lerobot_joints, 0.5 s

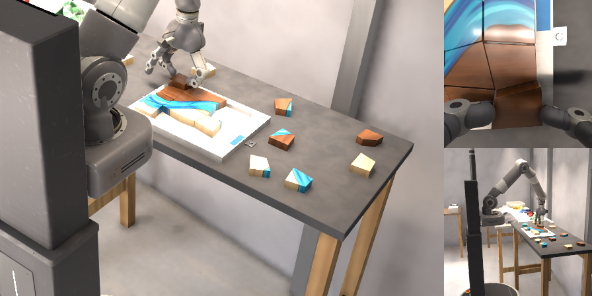R joints 10 38 30 109 -39 48 -60, 554 130 50, -3 1 -100, 14 99 1, 46, tips 0 -36 158, 30 97 176, 0 33 160, -30 104 172. Torso joints 771. Base. Camera -679 -729 926, 70 40 -59, 55 -83 9
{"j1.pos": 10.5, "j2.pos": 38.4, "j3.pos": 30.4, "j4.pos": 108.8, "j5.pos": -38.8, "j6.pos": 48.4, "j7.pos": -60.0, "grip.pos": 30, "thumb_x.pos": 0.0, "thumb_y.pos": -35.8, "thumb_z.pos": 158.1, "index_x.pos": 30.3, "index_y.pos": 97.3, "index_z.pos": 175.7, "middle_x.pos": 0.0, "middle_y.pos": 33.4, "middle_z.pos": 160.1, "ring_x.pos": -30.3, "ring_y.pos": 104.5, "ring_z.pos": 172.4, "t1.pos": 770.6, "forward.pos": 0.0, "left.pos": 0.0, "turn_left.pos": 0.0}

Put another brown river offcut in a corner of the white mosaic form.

{"j1.pos": 10.1, "j2.pos": 39.4, "j3.pos": 29.6, "j4.pos": 109.4, "j5.pos": -39.3, "j6.pos": 46.4, "j7.pos": -58.8, "grip.pos": 20, "thumb_x.pos": 0.0, "thumb_y.pos": -29.8, "thumb_z.pos": 155.3, "index_x.pos": 30.3, "index_y.pos": 96.9, "index_z.pos": 175.8, "middle_x.pos": 0.0, "middle_y.pos": 23.4, "middle_z.pos": 156.2, "ring_x.pos": -30.3, "ring_y.pos": 104.4, "ring_z.pos": 172.5, "t1.pos": 770.6, "forward.pos": 0.0, "left.pos": 0.0, "turn_left.pos": 0.0}
